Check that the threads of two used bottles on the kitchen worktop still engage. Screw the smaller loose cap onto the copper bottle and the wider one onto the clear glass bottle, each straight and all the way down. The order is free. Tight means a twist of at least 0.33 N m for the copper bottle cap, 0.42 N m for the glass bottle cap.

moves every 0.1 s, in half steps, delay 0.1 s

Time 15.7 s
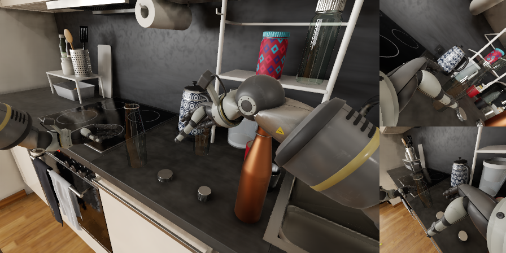C526 R496552351428569509513500599081t513490603i518589604m503590605r489590602l476588586e572553268 L429582397597509479479500402081t513508604i518415605m503411606r489411602l476414587e368523334

L487494453506514527500i500498499m500502499
L497492448509516531500m500501500
L506494445511518531500t500499501m500501500r501501500l499499499
L514496443511518531500i500497499m500501500
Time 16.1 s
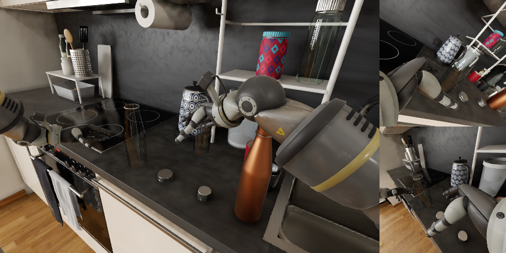C526 R496553351428569509512500599081t513490603i518589604m503590605r489590602l476588586e572553267 L427581386590532469468500405081t513509604i517417606m503413605r489412602l477416588e374504334

L522496442512518531500t500498501i500498499m500502500r500502500
L532496443512518529500
L540498444512520529500t500498500i500496499r500501500l500498499e533444493
L548500443514520528500t500499500i500496499r500501500e533450493
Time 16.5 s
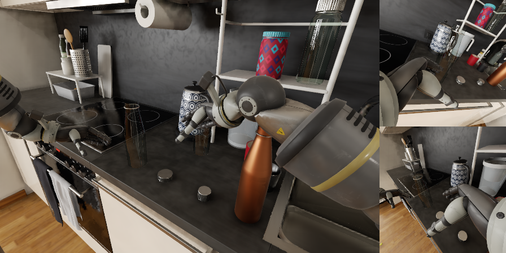C526 R496553351428569509513500599081t513490603i518589604m503590605r489590602l476588586e572553267 L431581375578551463457500410079t513507604i517418606m503415605r489414602l477417588e378494333

L556500443516518528500t500493502i500499500m500502500r500502500l500499500e527454488
L559500449516518528500t500500501i500499500e521464489
L560502457518518526500t500498500i500501500r500502500e517472491
L562504471518518526500t500489501i500506501m500505500e514484496
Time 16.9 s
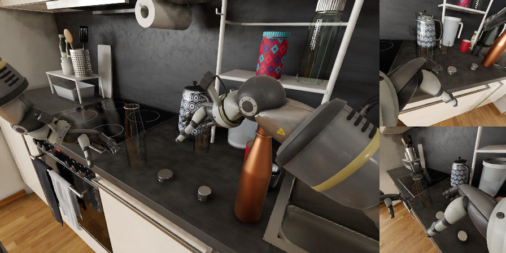C526 R496553351428569509513500599081t513490603i518589604m503590605r489590602l476588586e572553268 L442582363560570461445500417075t513503605i517415606m503416605r489416602l477416588e384484330

L564504483520516527500t500501499i500499499m500501500r500501500e510494501
L564502497522514527500t500502499i500499499r500501500l500501501e501506506
L563504505522514525500t500505499i501496498m500499500r500501500e488526514
L563506517522514525500i501497498r500501500
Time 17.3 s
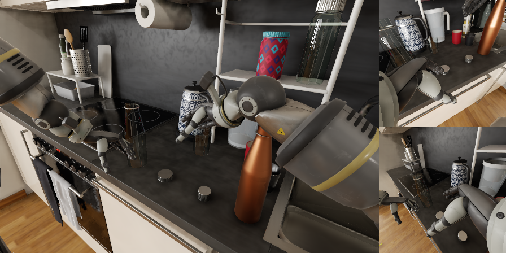C526 R496553351428569509513500599081t513490603i518589604m503590605r489590602l476588586e572553268 L455583358540585466435500424070t513501605i517420607m503418605r489417602l477416588e386483330

L563508529522512525500t500499500i500497498m500501500r500502500l500501501e480568531
L561506542524510525500i500496498e504562540
L560508550526510525500t500496500i500494498m500501500
L558514550525510523500t500485501i501500500m500504500
